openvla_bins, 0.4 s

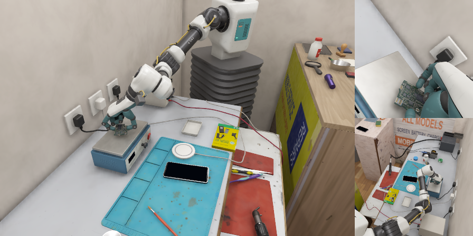R -203 46 823, 0 83 55, -100 4 -7, 25, tips 16 19 107, 16 74 108, 6 45 65, -10 42 58, -22 42 52. Camera 676, 1 -83 -55

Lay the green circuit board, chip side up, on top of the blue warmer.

128 133 129 128 128 129 27 128 128 128 128 127 127 128 128 128 128 129 127 128 128 128
